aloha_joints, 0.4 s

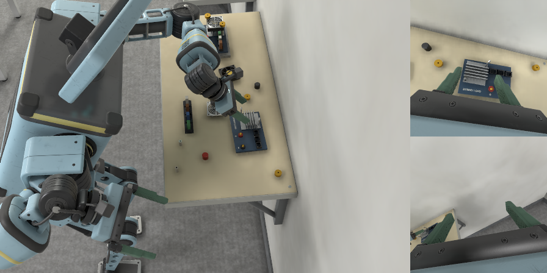R joints 115 132 -35 143 105 -65 -137, 289 -451 342, 85 -15 -51, -25 -96 -13, 110. L joints 107 22 -79 113 -137 97 84, 546 44 80, 63 0 -78, 0 -100 0, 70. Torso joints 384. Base. Camera 386 -881 1272, 2 57 -82, 100 -8 -3
[1.862, 0.376, -1.387, 1.968, -2.396, 1.698, 1.459, 0.63, 2.002, 2.304, -0.608, 2.504, 1.830, -1.135, -2.396, 1.00, 0.384, 0.000, 0.000, 0.000]

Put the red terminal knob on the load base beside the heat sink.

[2.000, 0.291, -1.360, 1.956, -2.016, 1.750, 1.483, 0.40, 2.003, 2.305, -0.614, 2.507, 1.826, -1.132, -2.395, 1.00, 0.386, 0.000, 0.000, 0.000]
